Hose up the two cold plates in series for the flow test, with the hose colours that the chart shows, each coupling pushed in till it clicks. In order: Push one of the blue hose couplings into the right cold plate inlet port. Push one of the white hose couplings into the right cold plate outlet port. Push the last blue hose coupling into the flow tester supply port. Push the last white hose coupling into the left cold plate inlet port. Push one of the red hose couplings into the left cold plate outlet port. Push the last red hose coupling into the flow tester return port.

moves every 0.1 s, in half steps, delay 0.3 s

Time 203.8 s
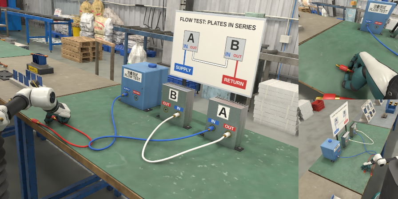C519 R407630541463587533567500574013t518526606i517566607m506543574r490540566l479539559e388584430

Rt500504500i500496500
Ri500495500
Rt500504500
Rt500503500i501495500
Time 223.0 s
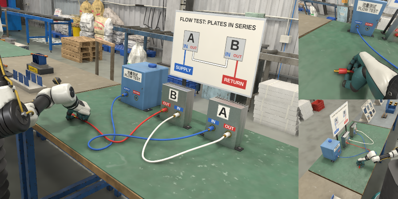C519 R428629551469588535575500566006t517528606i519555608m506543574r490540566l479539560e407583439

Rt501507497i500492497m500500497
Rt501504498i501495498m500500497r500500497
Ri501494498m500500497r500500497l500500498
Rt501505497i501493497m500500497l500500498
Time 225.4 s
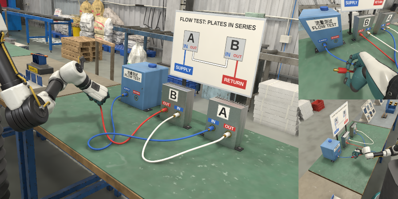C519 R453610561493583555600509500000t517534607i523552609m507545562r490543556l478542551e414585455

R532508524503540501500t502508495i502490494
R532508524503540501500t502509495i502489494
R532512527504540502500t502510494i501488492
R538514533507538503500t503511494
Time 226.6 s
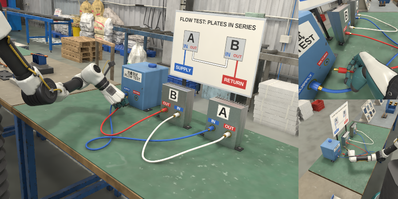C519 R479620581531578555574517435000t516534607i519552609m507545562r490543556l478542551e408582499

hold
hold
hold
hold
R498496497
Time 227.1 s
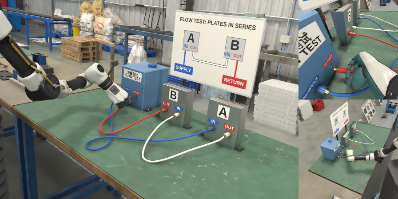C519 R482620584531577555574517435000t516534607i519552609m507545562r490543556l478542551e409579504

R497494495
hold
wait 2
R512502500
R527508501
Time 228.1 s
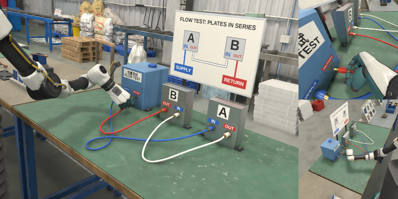C519 R486621584531578555574517435000t516534607i519552609m507545562r490543556l478542551e410579505

R503496505
R502496503
R502496503
R498496501498500501500
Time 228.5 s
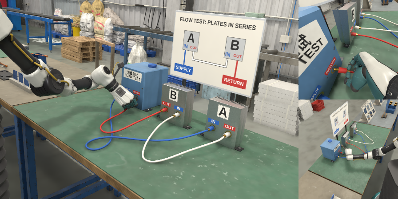C519 R489622586531578555574517435000t516534607i519552609m507545562r490543556l478542551e412576508

R494488502494500506500
R489482502489500509500
R488478503486498511500
R487474506485498514500
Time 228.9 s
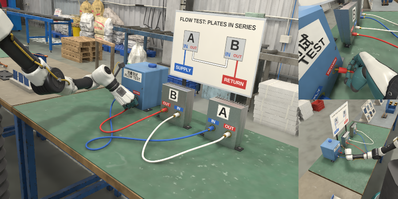C519 R489622586530578555574517435000t516534607i519552609m507545562r490543556l478542551e412575509

R491476508485498514500
R492478510489498512500
R497484509493498507500
R499488510
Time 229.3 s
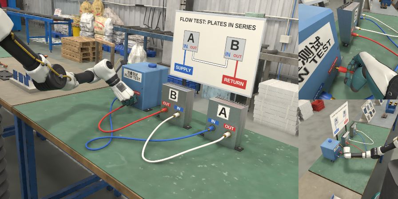C519 R487619586522586547573517434000t516534607i519553609m507545562r490543556l478542551e413572513

R501490509
hold
hold
hold
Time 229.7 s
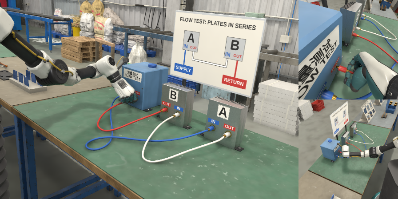C519 R486618587518589542572517433000t517534607i519553609m507545562r490543556l478542551e413568517

hold
R499490506
R501490509
R503486512
R505486516
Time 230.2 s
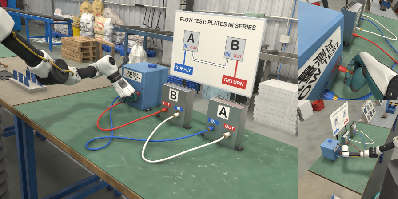C519 R487618587518589542572517433000t517534607i519553609m507545562r490543556l478542551e413568518

R508486516
R509488518
R508490519
R506492520
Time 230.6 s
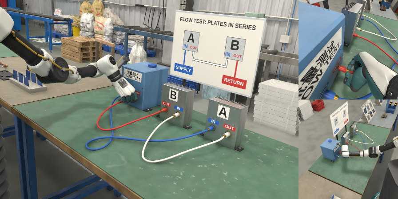C519 R487618588518589542572517433000t517534607i519553609m507545562r490543556l478542551e414566519

R502490518
R503486519
R505484518
R506484520
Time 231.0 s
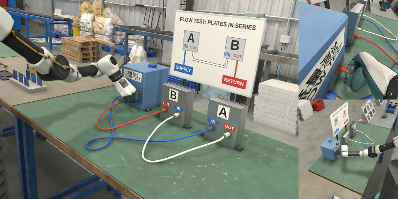C519 R488618589518589542572517433000t517534607i519553609m507545562r490543556l478542551e414565521

R508484519
R509486521
R510488522
R508490523
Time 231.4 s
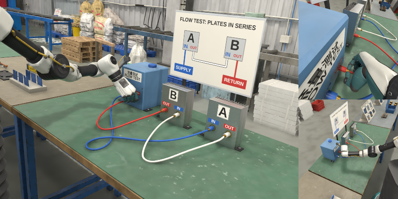C519 R488618589518589541572517433000t517534607i519553609m507545562r490543556l478542551e414564521

R505490516
R502492506
R499494498
R495494496
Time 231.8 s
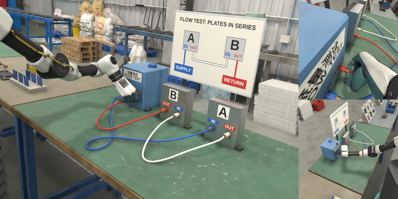C519 R488618589518589542572517433000t517534607i519553608m507545562r490543556l478542551e414563522

R495494496
hold
hold
Rt502512493i503486491
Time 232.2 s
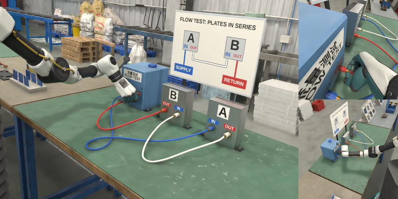C519 R488618589518589543572518433000t517534607i519553609m507545562r490543556l478542551e414567519

Rt501508496i502493494m500500502r500499502l500499501
Rt500499498i500505498m500499507r500498507l501498505
Rt499493500i498513499m500497509r500498506
Rt499492500i498514499m500499508
Rt500493501i498511500m499500506r500500502l500500502
Rt500497500i499504500r500500502l500500502
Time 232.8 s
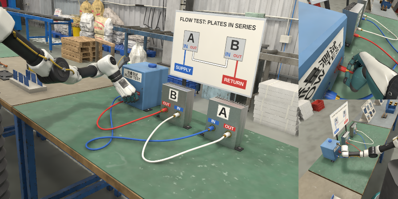C519 R487618589518589543573518433001t518534607i520554608m507544565r490541558l478541552e414567519

Rr500500502
Rr500500502l500500502
Rt500501500r500500502
R496492498r500500502
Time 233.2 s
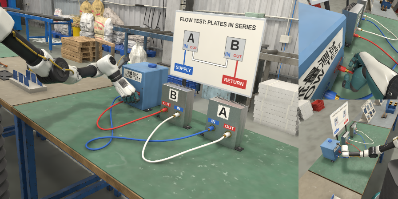C519 R487617588518589543573517434015t517526607i517568607m506543574r490541563l478540557e414567518

R492478491501500497500l501499501
R486460485
R476452475501494494500
R468454466501488494500
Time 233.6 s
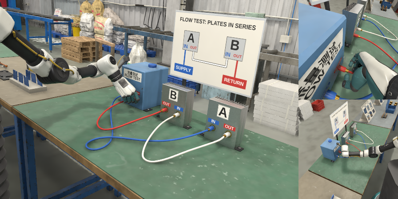C519 R487617588518589543573517434014t517526607i517568608m506543574r490540566l478540559e414567518

R454464451502482492500
R443468442503476491500
R438474433505472492500
R435472430505470492500
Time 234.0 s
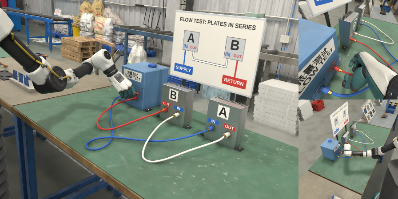C519 R482608583519587545577515438014t517526607i517568608m506543574r490540566l479539559e414574510

R438474433506470491500
R442478440506472491500
R453482454504478495500
R467488467503486498500
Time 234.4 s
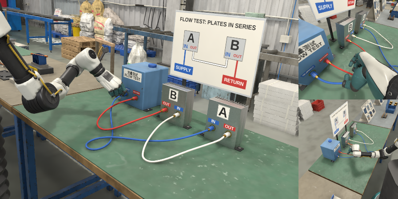C519 R470603569515585551588511454014t517526607i517568608m506543574r490540566l479539559e413584488

R482492483502492499500
hold
hold
hold
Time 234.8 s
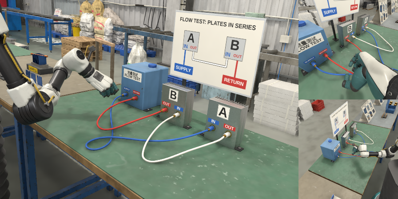C519 R461600561511583555594509467014t517526607i517568608m506543574r490540566l479539559e413586470

hold
hold
R498498501
hold
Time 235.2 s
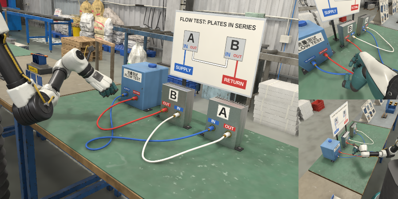C519 R461600561511583555594509468014t517526607i517568608m506543574r490540566l479539559e413586469

hold
hold
hold
hold
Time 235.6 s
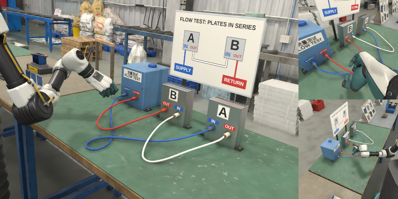C519 R461600561511583555594509468014t517526607i517568608m506543574r490540566l479539559e413586469

hold
hold
hold
hold
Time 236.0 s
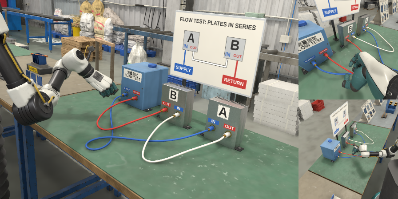C519 R461600561511583555594509468014t517526607i517568608m506543574r490540566l479539559e413586469

done
